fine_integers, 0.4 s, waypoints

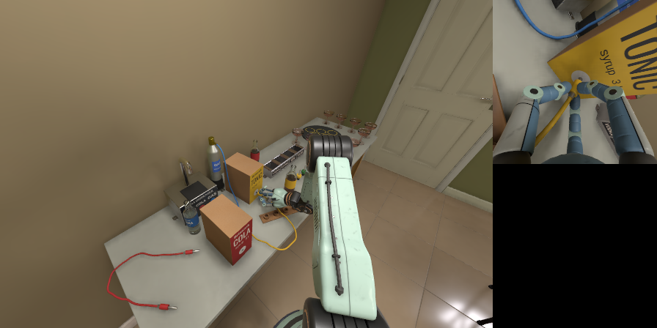R 507 -313 54, 88 21 -43, 41 -79 45, 11, tips 0 -15 145, 11 6 144, -12 7 144. Base. Head -38 38. Camera 38 157 771, 62 -49 -62, -62 -79 0
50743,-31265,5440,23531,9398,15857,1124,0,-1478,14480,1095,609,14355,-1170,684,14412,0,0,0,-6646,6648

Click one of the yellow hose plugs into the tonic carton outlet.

51430,-31051,5474,23519,9403,15863,0,0,331,13375,-1008,-490,12854,1031,-818,12712,2,-2,0,-6644,6644
